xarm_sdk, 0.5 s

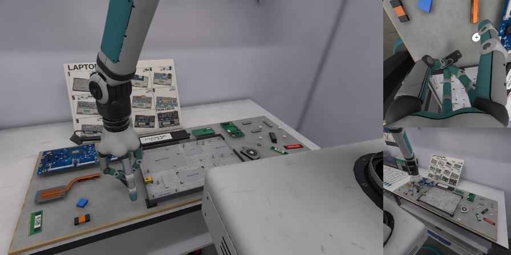R 467 322 75, 0 0 -100, 50 -87 0, 9, tips 0 -13 146, 89 -29 146, 7 10 146, -7 10 146, -89 -29 145. Base. Camera -6 292 501, 81 -27 -52, -29 -96 5
arm.set_servo_cartesian([467.5, 322.3, 74.8, -179.9, 0.1, 30.0])
arm.set_gripper_position(48)
arm.move_thumb(0.0, -13.4, 146.0)
arm.move_index(89.4, -28.7, 145.5)
arm.move_middle(6.9, 10.0, 145.7)
arm.move_ring(-6.7, 9.8, 146.0)
arm.move_little(-88.8, -28.8, 145.4)
base.move(0.0, 0.0, 0.0)

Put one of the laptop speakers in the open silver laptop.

arm.set_servo_cartesian([435.7, 261.6, 77.2, -180.0, 0.4, 74.5])
arm.set_gripper_position(0)
arm.move_thumb(0.0, -7.1, 143.1)
arm.move_index(89.3, -28.6, 145.6)
arm.move_middle(4.3, 5.6, 143.6)
arm.move_ring(-3.2, 5.3, 143.0)
arm.move_little(-88.7, -28.7, 145.5)
